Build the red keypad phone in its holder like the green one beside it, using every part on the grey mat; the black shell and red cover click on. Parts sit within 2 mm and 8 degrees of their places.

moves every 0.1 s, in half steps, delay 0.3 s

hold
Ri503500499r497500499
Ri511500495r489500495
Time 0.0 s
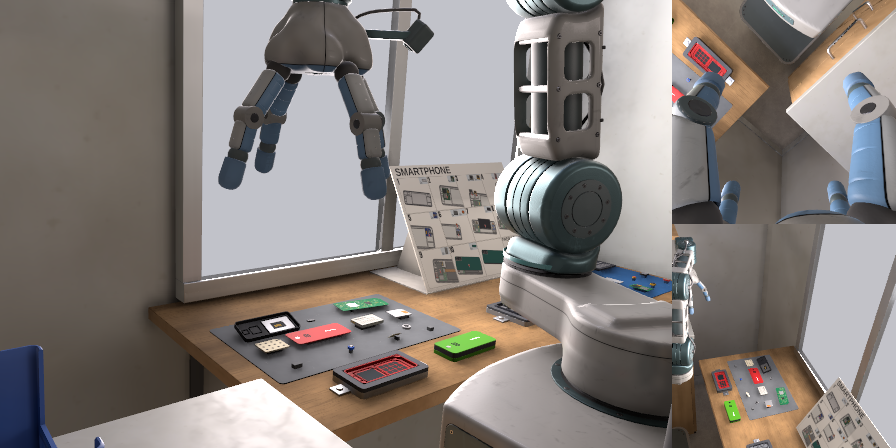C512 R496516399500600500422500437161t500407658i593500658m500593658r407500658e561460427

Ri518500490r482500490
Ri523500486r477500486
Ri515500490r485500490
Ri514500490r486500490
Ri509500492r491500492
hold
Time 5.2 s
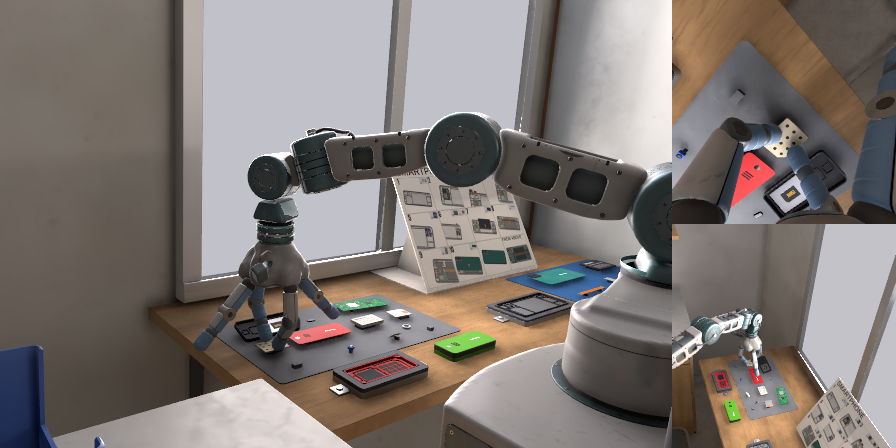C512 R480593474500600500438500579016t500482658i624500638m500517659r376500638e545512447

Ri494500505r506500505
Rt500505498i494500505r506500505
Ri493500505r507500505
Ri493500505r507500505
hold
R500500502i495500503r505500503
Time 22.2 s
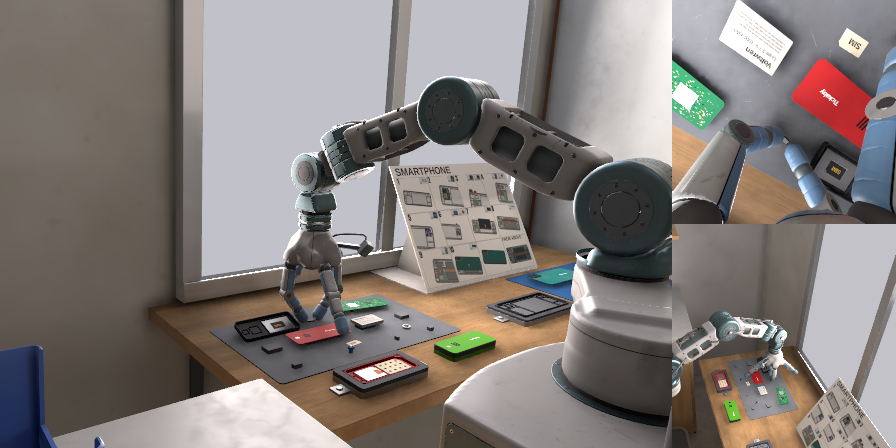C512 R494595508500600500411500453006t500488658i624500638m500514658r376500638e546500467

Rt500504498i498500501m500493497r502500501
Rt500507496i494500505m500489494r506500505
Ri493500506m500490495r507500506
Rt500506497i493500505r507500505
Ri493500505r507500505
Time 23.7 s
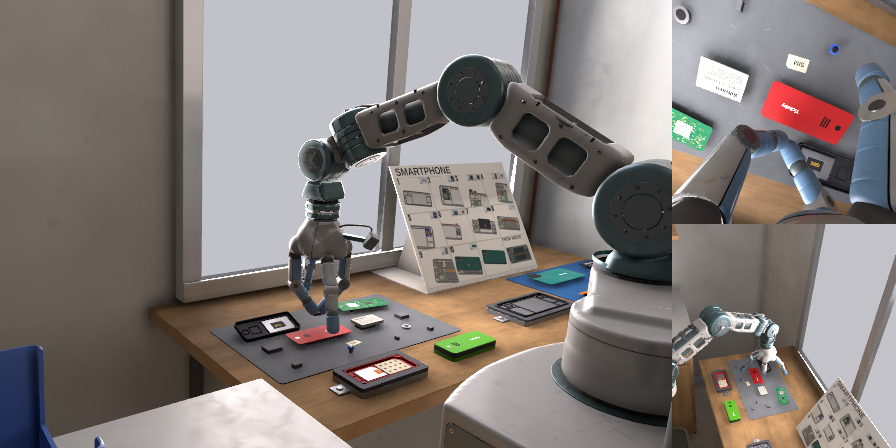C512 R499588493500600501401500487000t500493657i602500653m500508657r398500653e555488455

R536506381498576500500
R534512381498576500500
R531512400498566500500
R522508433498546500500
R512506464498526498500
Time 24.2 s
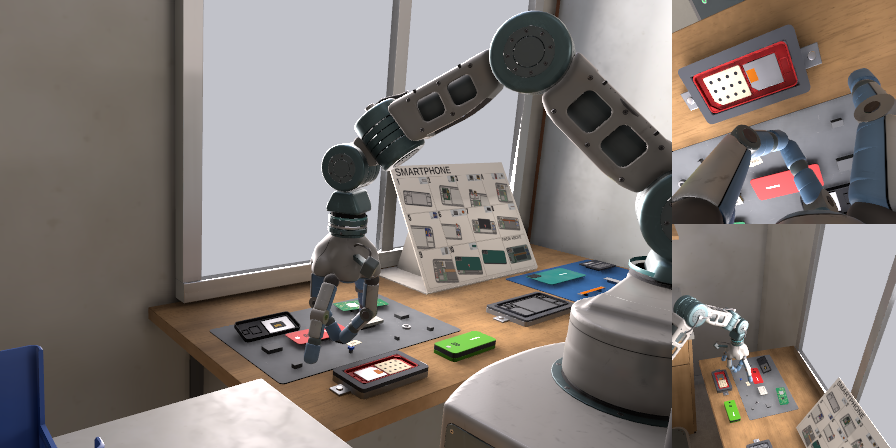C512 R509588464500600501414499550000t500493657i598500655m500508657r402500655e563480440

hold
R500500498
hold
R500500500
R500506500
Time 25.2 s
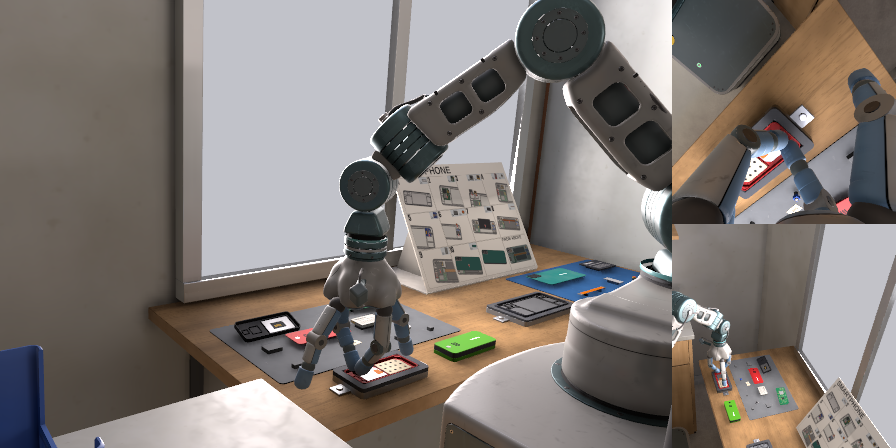C512 R514592448500600500438500578000t500493657i598500655m500508657r402500655e565478432

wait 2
R500502500t500505497i502500499m500492495r498500499
R500500500t500500499i512500494m500497498r489500494
Rt500496500i520500488m500503500r480500488
R500498500t500494500i519500488m500506500r481500488
R500494500i514500490r487500490
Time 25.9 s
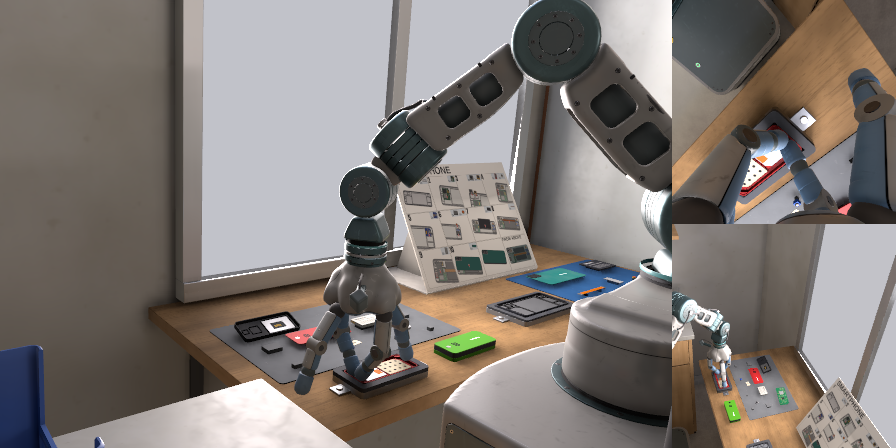C512 R514593448500600500438500578000t500493657i601500654m500508657r400500654e565478433

R500488500i510500492r490500492
R500476500e515494492
R502470500
R500478500
hold
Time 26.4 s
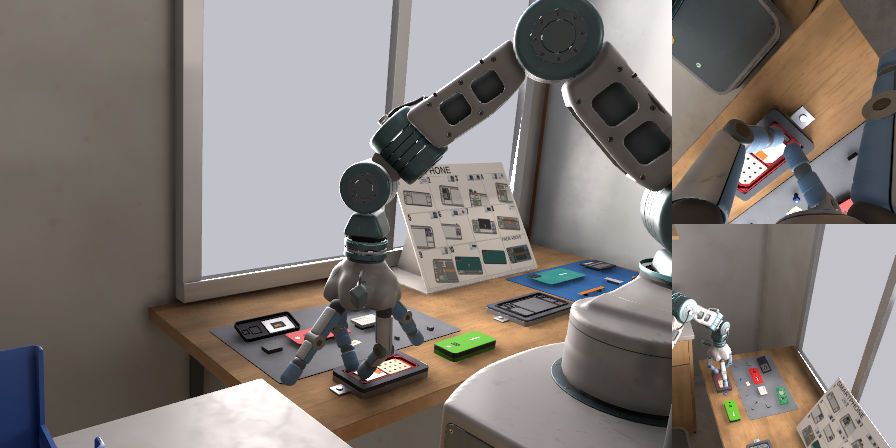C512 R514590448501600500438500578008t500487657i622500640m500513657r377500639e566477432

hold
hold
R503496522t500493500m500507500
R504490550500502500500t500491500m500509500
R506488588500506500500
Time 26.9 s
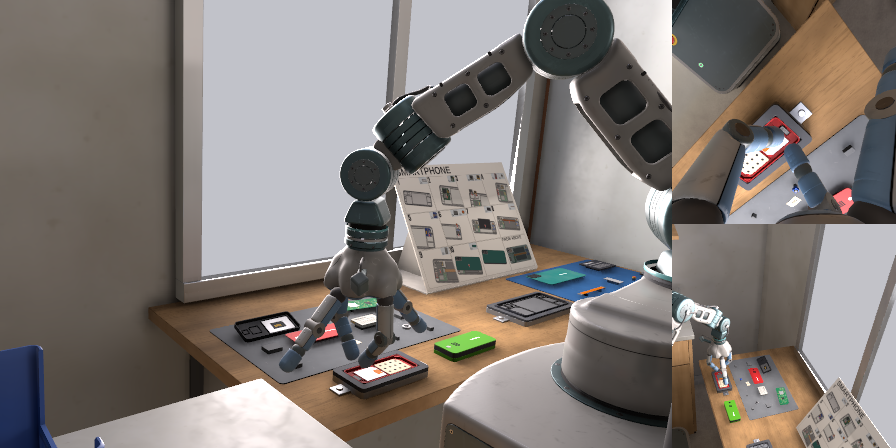C512 R514587448500600500438500578008t500487657i624500638m500514657r376500638e568476431

R507490616500508502500
R509492630500508500500
R509494632500508500500
R507496632500508500500e495534565
R507500632502508500500e492540567
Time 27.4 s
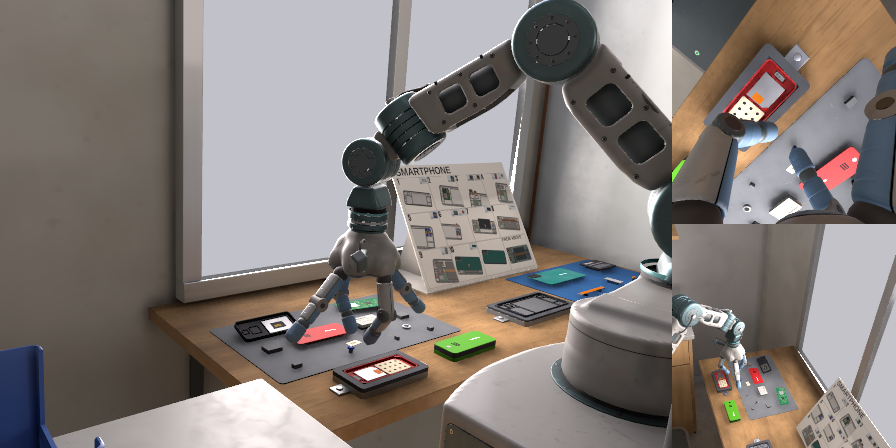C512 R516584472500600500442500581026t500478657i624500638m500522657r376500638e568479443

R509504632502508500500e488544570
R507506632502508500500
R509510632502508502500
R509512626502506502500
R507512594502504500500
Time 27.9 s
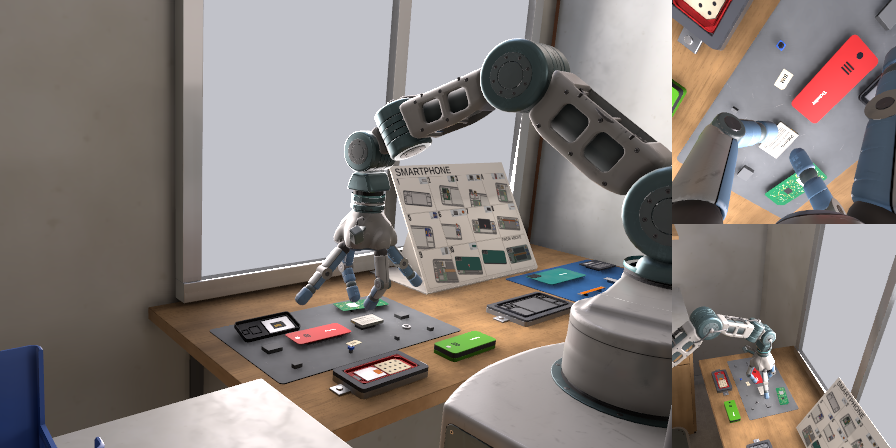C512 R517584504501600499447501585026t500478657i624500638m500522657r376500638e565487458

R501508556502504500500
R499504524
hold
hold
R500498500
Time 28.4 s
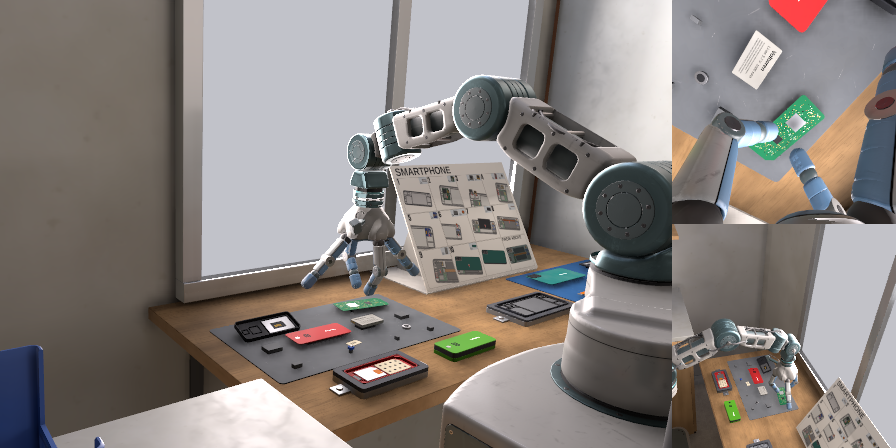C512 R519587530500600499451501587026t500478657i624500638m500523657r376500638e561499476

R504498502
R523494505
R544488511
R552486512
R548488511
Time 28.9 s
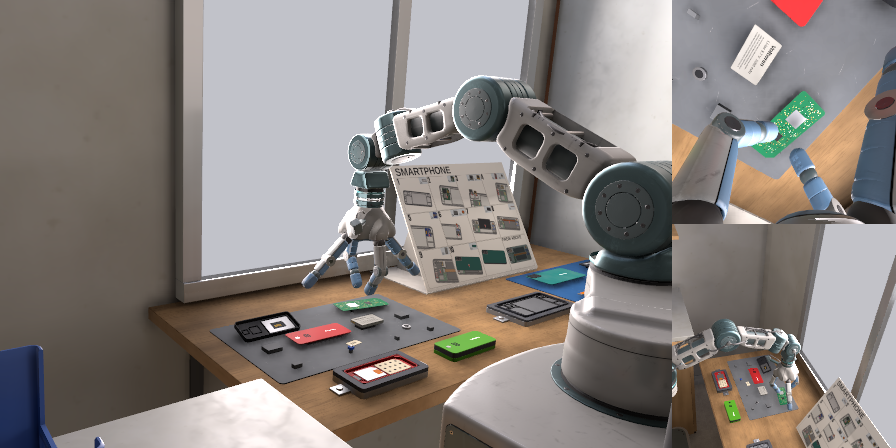C512 R521586530500600500451500587026t500478657i624500638m500523657r376500638e562498476

R527492505
hold
hold
hold
hold
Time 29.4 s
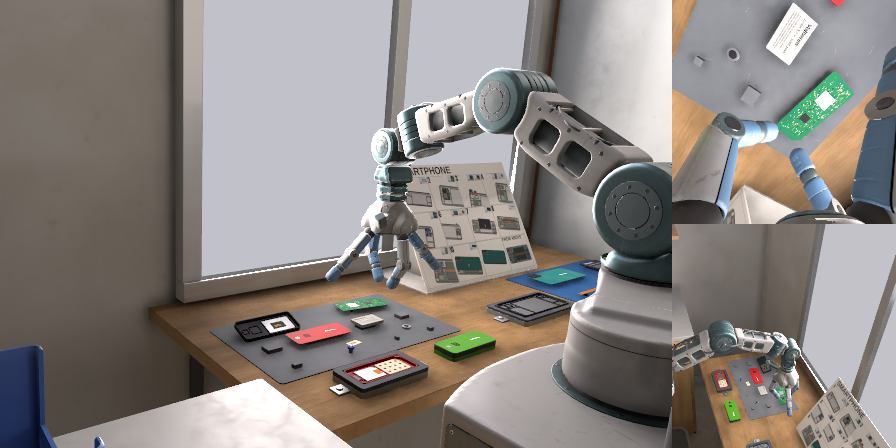C512 R530584533500600500451500587026t500478657i624500638m500523657r376500638e568496475

R477502495t500496500m500504500e488510499
R452504489
R444510486
R454512489
R475506495
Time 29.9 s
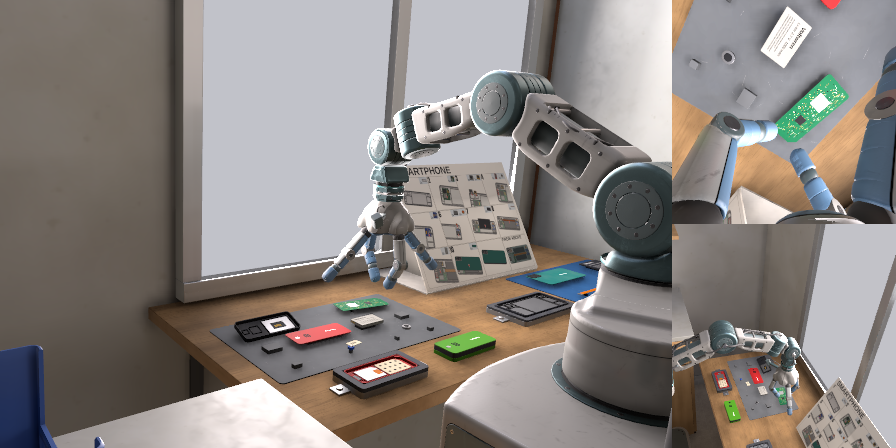C512 R525584531500600500451500587031t500475657i624500638m500525657r376500638e565497475

R492502499
hold
hold
R523494505
R548486511
R556484514
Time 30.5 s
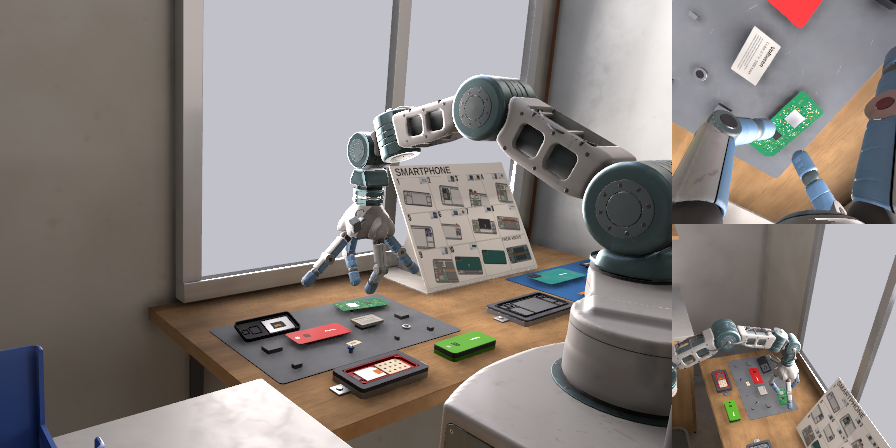C512 R519586530500600500451500587034t500474657i624500638m500526657r376500638e561498475

R548488511
R527494507
hold
hold
hold
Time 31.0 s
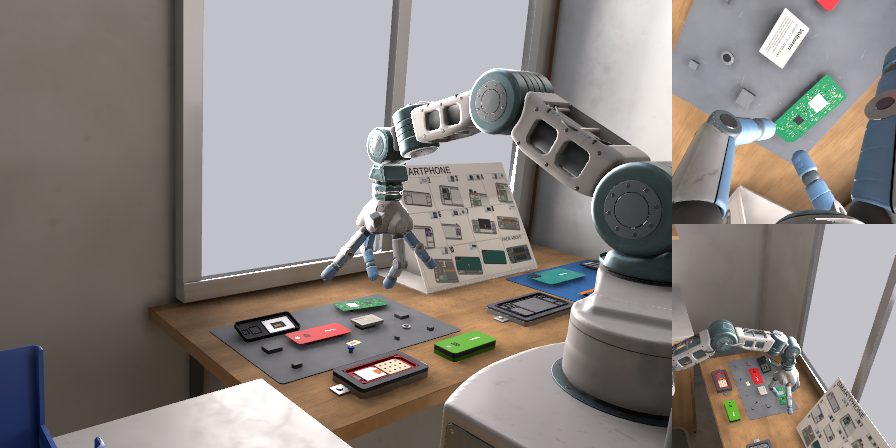C512 R529583532500600500451500587034t500474657i624500638m500526657r376500638e567496475

R475504493
R452508487e472516499
R444514486
R454516489
R473510493
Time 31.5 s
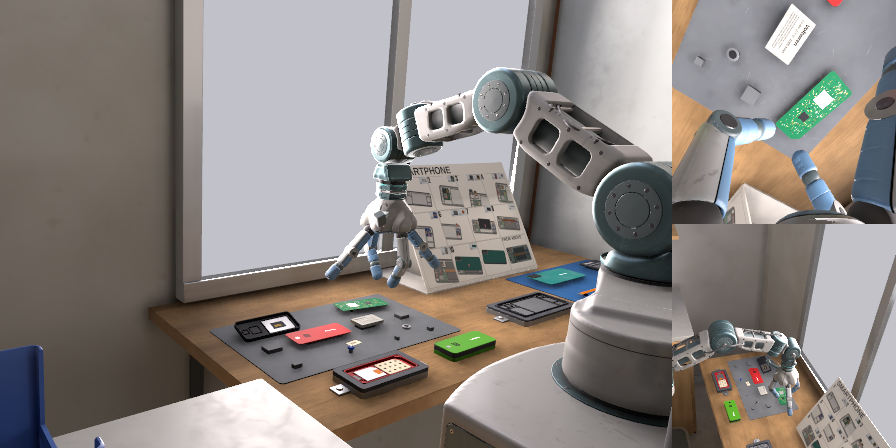C512 R527584532500600500451500587034t500474657i624500638m500526657r376500638e565497475

hold
R500498500
hold
R500502500
R500516500
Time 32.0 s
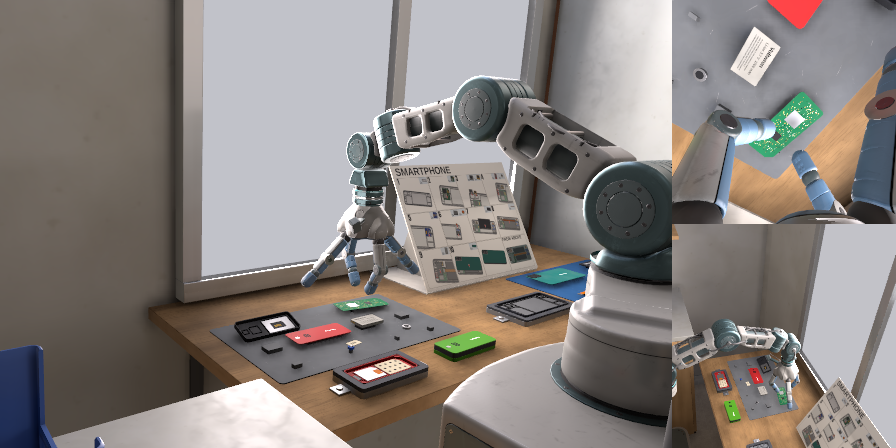C512 R519586530500600500451500587034t500474657i624500638m500526657r376500638e561499475

R502530500
R500532500
R500526500
R500518500
R500512500
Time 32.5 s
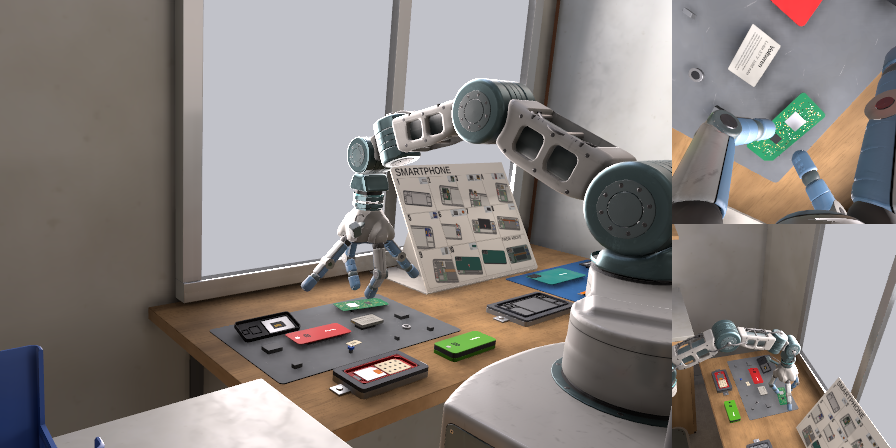C512 R519590530500600500451500587034t500474657i624500638m500526657r376500638e560501476

R500506500
hold
hold
Rt500504500m500496500
hold
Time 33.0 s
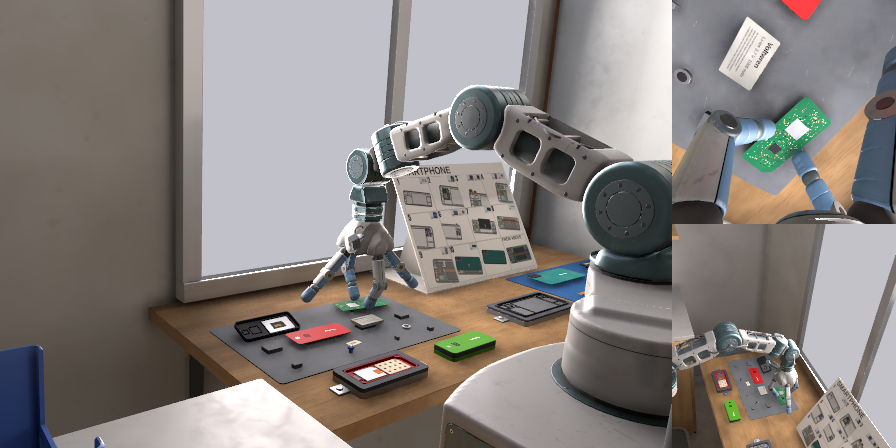C512 R519594530500600500451500587034t500474657i624500638m500526657r376500638e560502477

Rt500504500m500496500
Rt500504500m500496500
Rt500504500m500496500
Rt500504500m500496500
Rt500500499m500499500
Rt500503498i499500501m500495497r502500501
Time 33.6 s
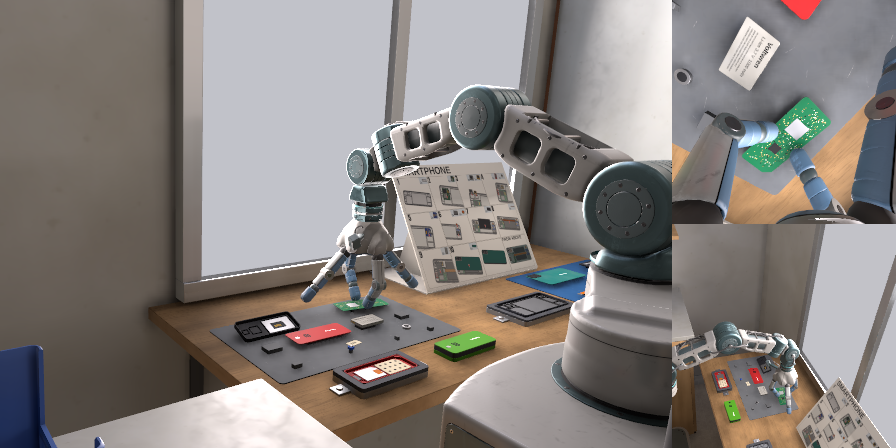C512 R519594530500600500451500587025t500478657i624500638m500522657r376500638e560502477

Ri496500504r504500504
Ri494500505r507500506
Rm500495498r507500505
Ri496500504r506500505
Ri494500504r506500505
